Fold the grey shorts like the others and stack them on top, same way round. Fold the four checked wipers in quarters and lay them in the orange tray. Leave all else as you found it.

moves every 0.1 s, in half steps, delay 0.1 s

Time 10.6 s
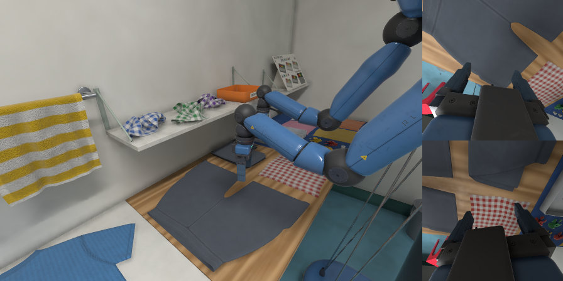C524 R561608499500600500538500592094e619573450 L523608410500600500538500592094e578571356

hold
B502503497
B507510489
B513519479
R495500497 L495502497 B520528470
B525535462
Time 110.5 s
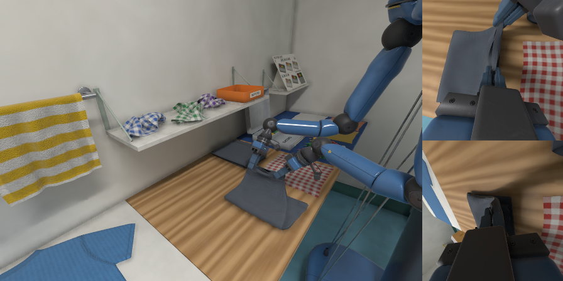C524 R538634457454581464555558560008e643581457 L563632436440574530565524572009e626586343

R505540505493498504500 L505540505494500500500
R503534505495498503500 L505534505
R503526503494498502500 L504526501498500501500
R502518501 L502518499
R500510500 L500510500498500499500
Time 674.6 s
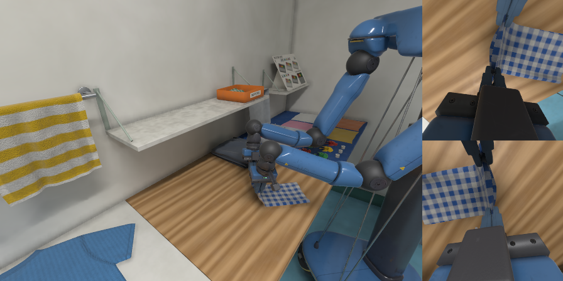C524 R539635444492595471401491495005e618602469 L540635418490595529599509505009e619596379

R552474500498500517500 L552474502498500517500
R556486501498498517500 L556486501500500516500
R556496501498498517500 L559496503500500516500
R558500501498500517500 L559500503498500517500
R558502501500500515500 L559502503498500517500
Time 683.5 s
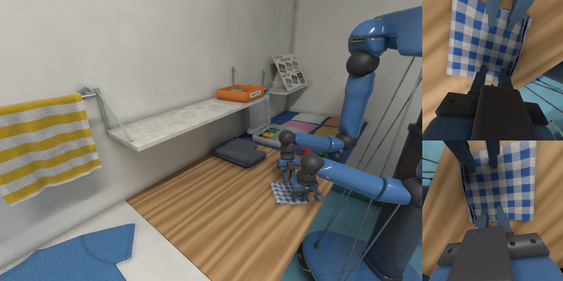C524 R583653446503596471400503498030e659611474 L584653421502596529600497502035e655610371

R515504500 L513504501
R513504501500500500513 L515504500499500498512
R515506500 L515504500
R515506500499500498512 L515504500500500500513
R515504500 L515504500
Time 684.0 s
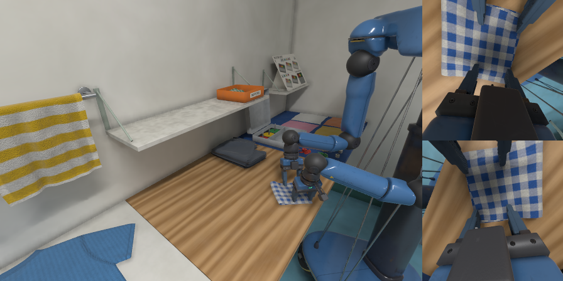C524 R588653446502596471400502498067e664610474 L588653421502596529600497502066e659610370

R512504499499502498513 L515504500500500500513
R514506498 L515504500499500498500
R515506500 L513504501
R516504500 L515504500
R515504500 L512504499
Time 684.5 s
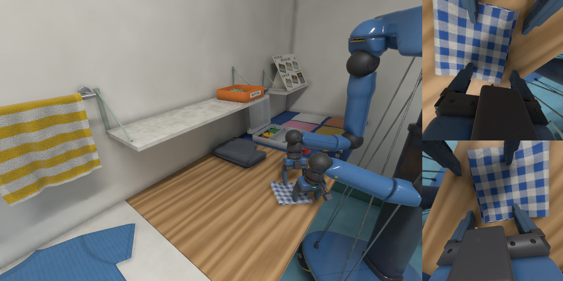C524 R591653446502596471400502499085e667610475 L591653421501596529600498502085e661610369

L508504500
hold
hold
hold
R502500499 L502500499
R502494499 L502494499
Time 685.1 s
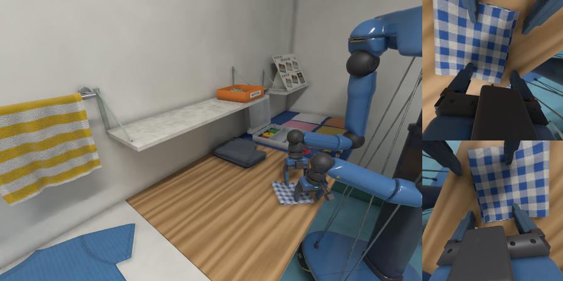C524 R592653446502596471400502499085e669610475 L593653421501596529600498502084e662611368

R500486500 L498484501
R494476500500498500487 L494476500500500500487
R482476501501500498500 L481476499499500498500
R469480500501500498478 L466480499499500498477
R457488501499500498500 L456486497501500498500
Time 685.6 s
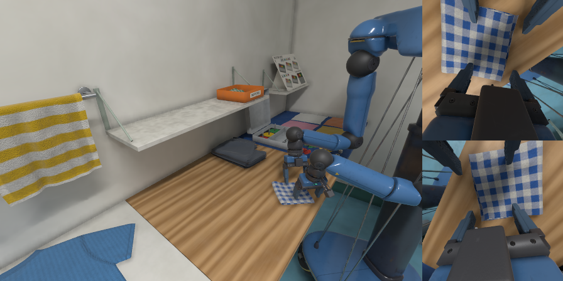C524 R591649446503596471400503498084e665610475 L591649421502596529600497502084e660610370

R452494500499500498469 L451492497501500498475
R451496501 L449496497499500498500
R451496503499500498483 L451496497499500498491
R453498502 L451496497
R452500500500500500496 L452500498500500500495
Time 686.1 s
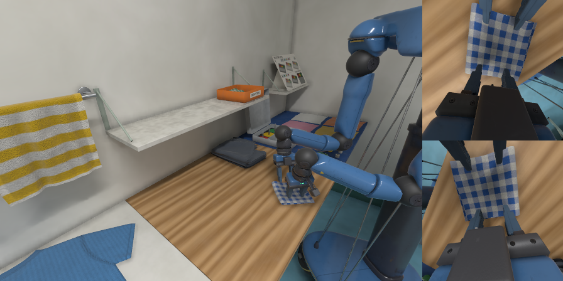C524 R578647446505595471400505498043e651611473 L578646420505595530600495502043e648608374

R454508500 L454508500
R461516500 L460516498
R477522500 L477524500
R492524500 L492526500
R500518500 L500518500
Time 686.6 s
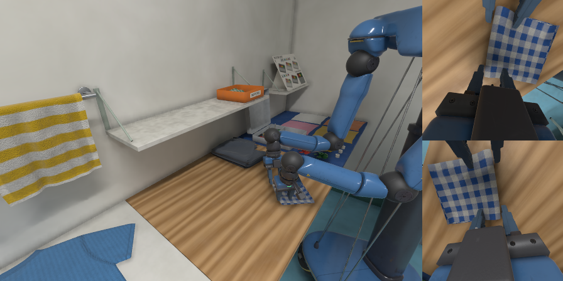C524 R567650446506595471400505498039e641609472 L567650420505595530600494502038e639606376

R502510499 L502510499
R500506500
R500502500
hold
hold
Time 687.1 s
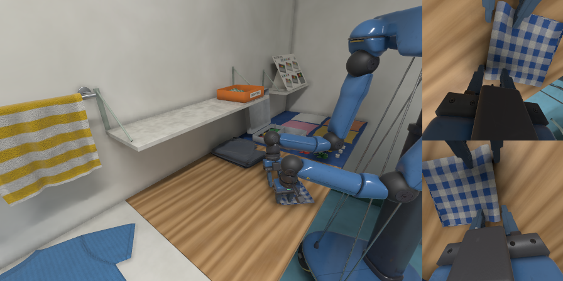C524 R567653446505595471400505498039e642609472 L567653420505595530600495502038e639606376

hold
R500502500 L500502500
R500506500 L500504500
R500506500
R502506499 L500502500
L500504500
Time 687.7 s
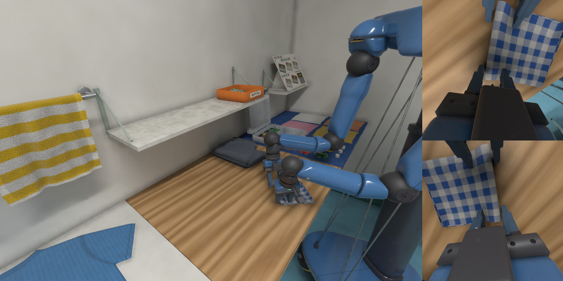C524 R567653446505595471400505498039e642609472 L567653420504595530600495502038e639606376

hold
L500502500
R500506500500500500493 L500504500500500500493
R504504499 L504504499
R506504500500500500486 L506504500500500500487
R508506500 L506504500
R508506500500500500480 L506504500500500500490
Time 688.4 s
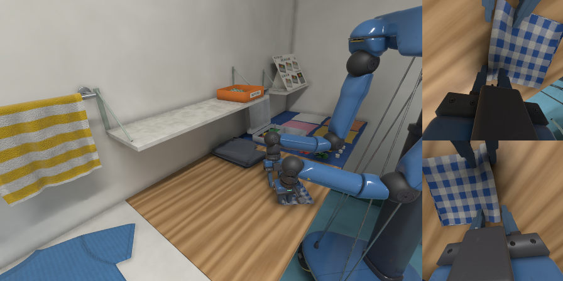C524 R567653446505596471400505498039e642609472 L568654420505595530600495502026e640606376

R506504500 L506504500500500500490
R506506500500500500490 L506506500500500500494
R506506500500500500490 L506506500
R508508500500500500493 L506506500500500500496
R510506499499500498493 L508506500
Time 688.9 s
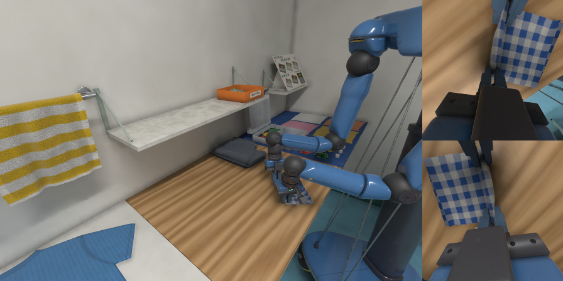C524 R569653446505596471400505498013e644610472 L569654420504595530600495502011e641606375

R510506499499500498494 L508506500
R508508500500500500494 L508506500
R509506502502500499494 L508506500
R508506500501500498500
L504504499
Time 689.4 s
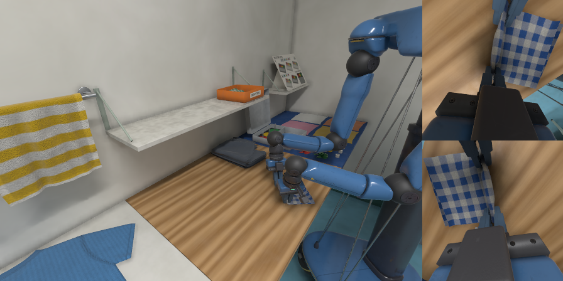C524 R570653446505596471400504498011e646610472 L571653420504595530600495502009e643607375

R502508501 L504506499
hold
hold
hold
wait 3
R504500501501500502500 L502498499498500501500
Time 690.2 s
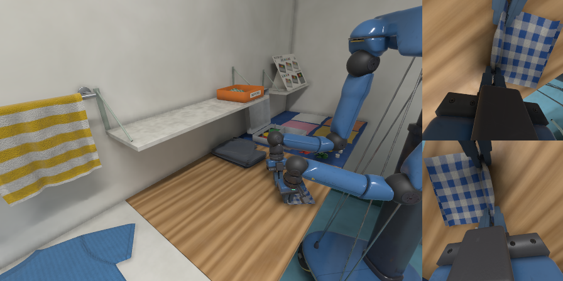C524 R571653446505596471400505498011e646610472 L571653420504595530600495502009e643607375

R506490500499500504500 L504488499499500504500
R506474500501500510500 L506472498501500510500
R508456500500500515500 L506454500500500515500
R508438498499500521500 L506438500499500521500
R504426499500498525500 L506424500499500525500
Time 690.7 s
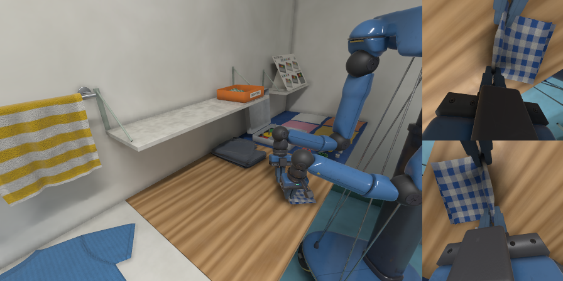C524 R572646446496596471400496499011e650610472 L572646420495596529600504502008e646608374

R502420501499498527500 L504418501499498527500
R498418501498498530500 L501418502500496529500
R496418501500496529500 L501418502500496529500
R496418499500496529500 L498418501500496529500
R492420492499496527500 L494420493499498527500
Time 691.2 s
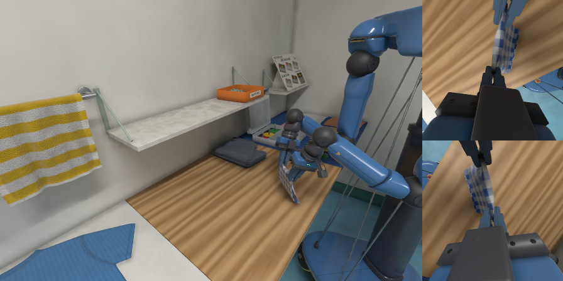C524 R572623446471591470405468496011e657611473 L573623420468591528595532504008e653609373

R485422483499496525500 L488424485499498525500
R473430470498498523500 L475430469498498523500
R463440456499498521500 L465438456499498521500
R457446447499498519495 L459446447499498519500
R454448444498498517495 L456450446498498517500
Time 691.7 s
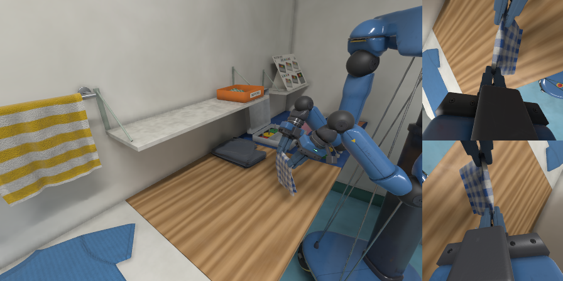C524 R565603438452581468415447494009e651611472 L567603412448581526585553506008e652609373

R454448446498498517495 L457448447498498517500
R457444449498498517500 L458444451498498517500
R462436459499498519500 L462436459499496519500
R467428470497498521500 L468428467499498521500
R471420479497498521500 L473422476497500521500
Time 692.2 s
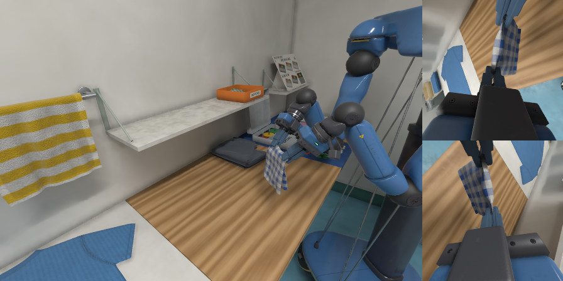C524 R553587425439572466426433493005e636608465 L556587398434571524575566507008e643607372

R475418484499500519500 L474418486497500519500
R477418492498500517500 L475418492499498519500
R477422498498500517500 L479422497498498517500
R482432501498500515500 L482432501500500515500
R488446501499500513500 L486446504499500513500
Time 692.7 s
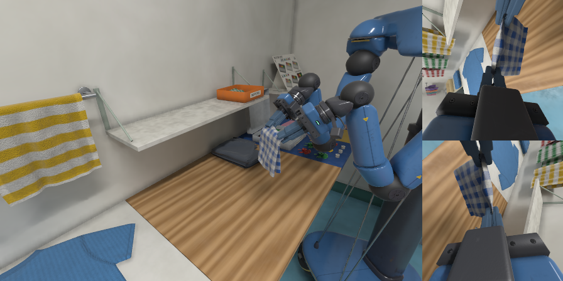C524 R547565422428559465438422494004e622602457 L549565395422559522562579506008e630602374

R492464502500500508500 L493464504
R497478503499500504500 L497478503499500504500
R499488502 L498488501
hold
R500500500501500502500
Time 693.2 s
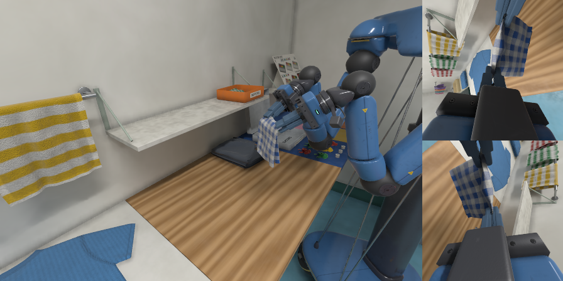C524 R545557422425555464442418495004e617599455 L547557396419555522557582505008e623599376

hold
R502500499
hold
hold
R500494500e500494500 L502494499e502494499
R500484500e500482500 L502484499e502484499
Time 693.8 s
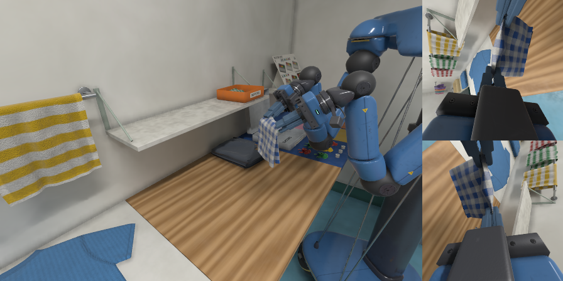C524 R545558422424555464443418495004e617599455 L547557396419555522557582505008e624599376

R500472500e500472500 L500472500e502472499
R502460499e498462501 L500462500e498462501
R502452499e493456498 L500452500e494456502
R500450500e491454498 L502450499e492454502
R500454500e493456498 L502452499e494456502
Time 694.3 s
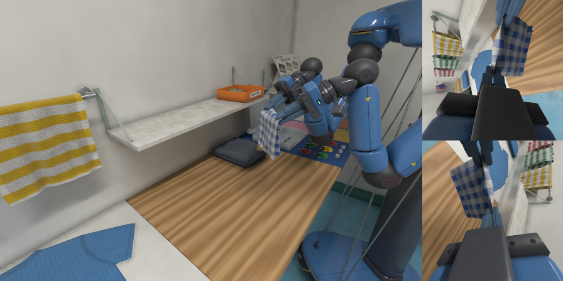C524 R545549422424555464443418495004e616591455 L547548396419555522557582505008e623590376

R500458500e498460501 L500458500e498458501
R500462500e502462501 L500462500e504462499
R501462502e502462501 L501462502e504462499
R502460501e500460500 L501460502e500460500
R502458499e498460499 L500458500e498460501
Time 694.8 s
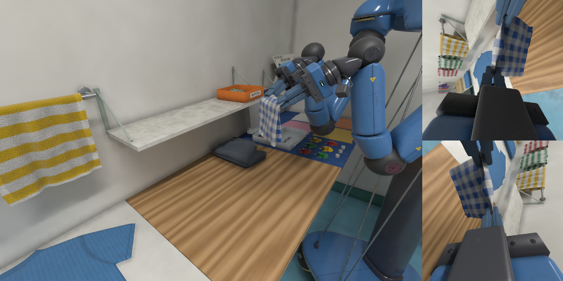C524 R545537422424555464443418495004e616579455 L547537396419555522557582505008e622579377

R500462500e500462500 L500462500e501462498
R500462500e501462502 L500462500e502462499
R500462500e501460502 L502462499e502462499
R500462500e502462501 L502462499e504462499
R502460499e500460500 L502460499e500460500
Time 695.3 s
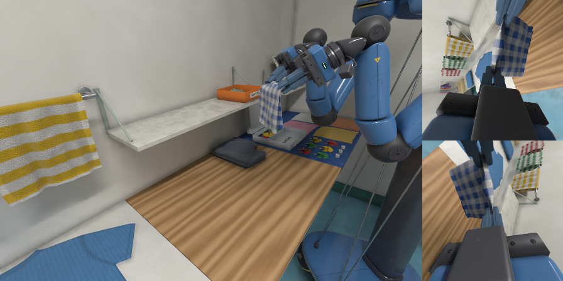C524 R545526422424555464443418495004e615568455 L547525396419555522557582505008e622568377

R502460499e500460500 L500460500e500460500
R500460500e501460502 L500460500e502462499
R500464500e503462503 L500464500e506462498
R500470500e510466506 L500470500e512468497
R500482500e510478506 L500482500e510478497
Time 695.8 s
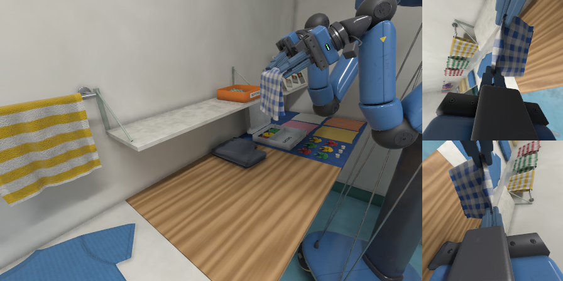C524 R545515422425555464443418495004e616557455 L547515396419555522557582505008e622557377

L502492499
hold
R500496500
hold
hold
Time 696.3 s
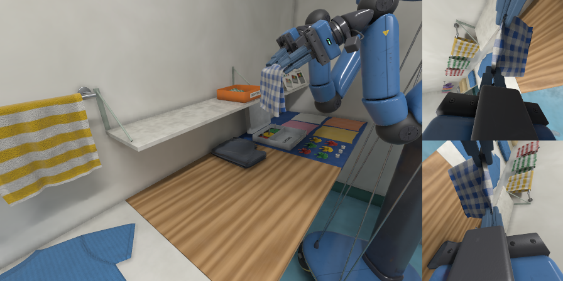C524 R545513422424555464443418495004e617554455 L547512396419555522557582505008e624554376

hold
B500500497
B501500489
B503499478
L499500502 B504499467
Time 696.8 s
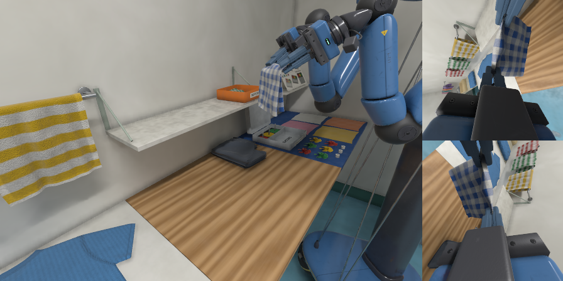C524 R545513424424555465443418495004e617554456 L547512398420555523557582504008e623554377

B505499457
B505499448
B506498441
B507498435
B508498430
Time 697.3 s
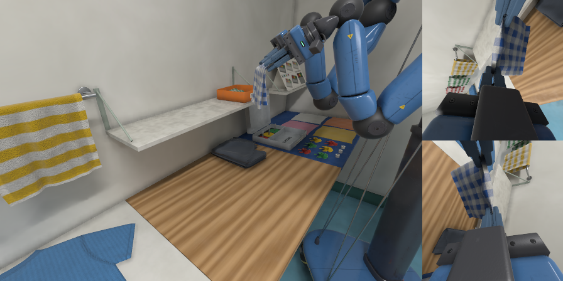C524 R544513449419555479443418506004e622554468 L541513423425555537557582494008e613554389

B508498426
B508498424
B508498423
B508498425
B508498428
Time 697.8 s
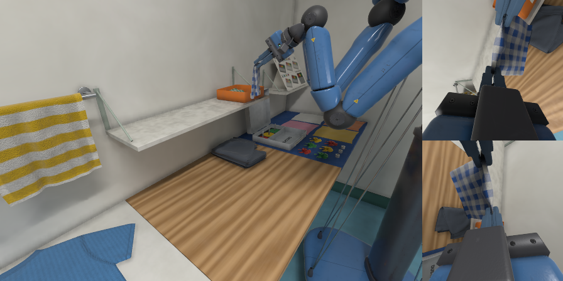C524 R553513488416555503447418522004e633554484 L543513464439555557553582478009e602554411

B507498432
B506498439
B506498445
B505499453
B504499463
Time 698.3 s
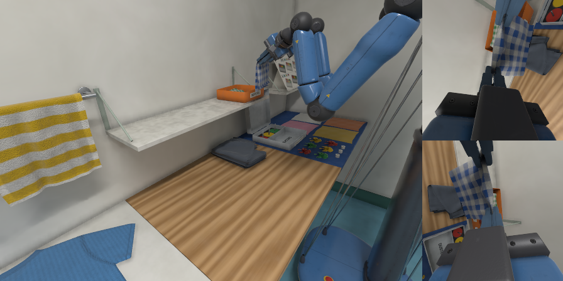C524 R571513519420555524454418534004e646554495 L555512499455555570546582465009e598554432

B503499473
B502500484
hold
hold
hold
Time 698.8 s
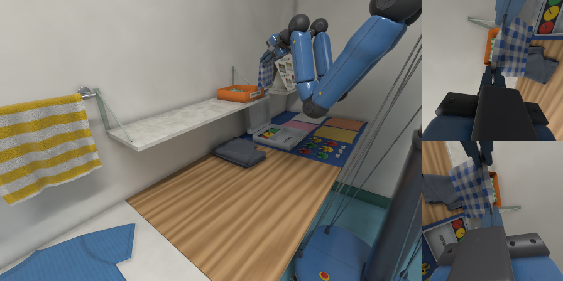C524 R579513529422555531457418538004e652554499 L561512510461555574543582461009e598554440

hold
hold
hold
hold
hold
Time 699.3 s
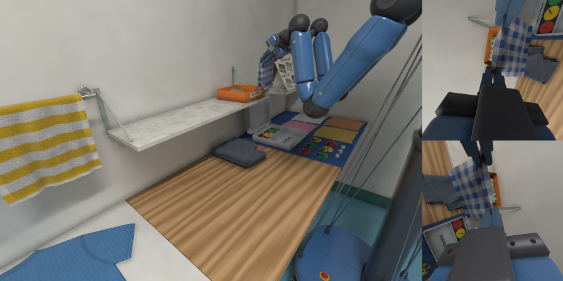C524 R578513529422555531457418538004e652554498 L561512510461555574543582461009e598554440

hold
hold
hold
R499500502 L499498502
R494498508 L494498508
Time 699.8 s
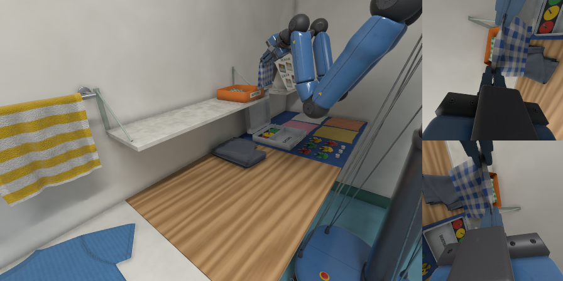C524 R578513529422555531457418538004e652554498 L561512509461555574543582461009e598554440

R487498514 L487498512
R482498517 L482500517
R475498523 L475500523
R469496529498500501500 L470498529499500498500
R467498532498500499500 L467498532
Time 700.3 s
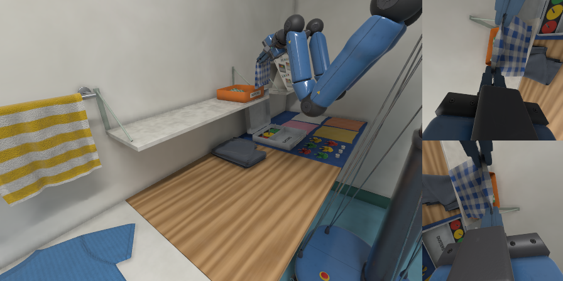C524 R574512533422555531457418538004e650553501 L556512514461555574543582461009e596553442

R466498534 L464498535
R464498535 L464498535
R466500534498500499500 L467500532498500499500
R470514529495500497500 L470514527497500497500
R473526524495500495500 L473526524497500495500
